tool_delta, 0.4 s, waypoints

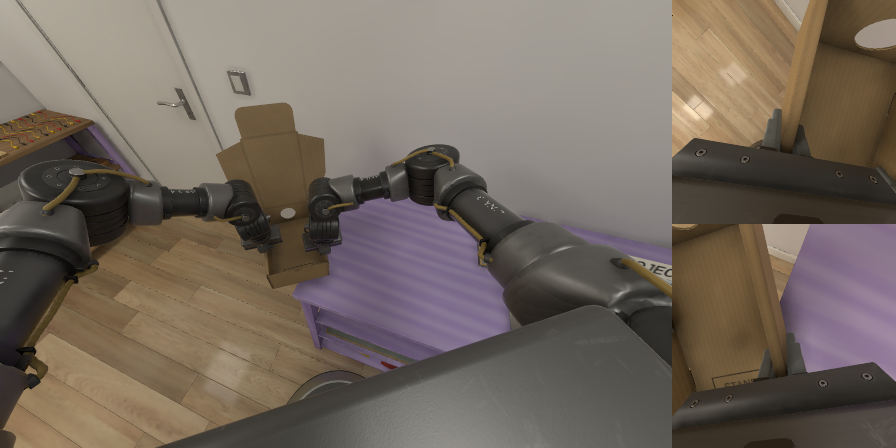R -50 627 423, -9 94 32, 96 0 26, 9. L -229 626 431, -9 94 32, 96 0 27, 9. Base. Head -15 50. Camera 678, 0 77 64, 100 0 0

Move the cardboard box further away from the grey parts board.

R500500499500500500491 L500499500501501499491 B493499641
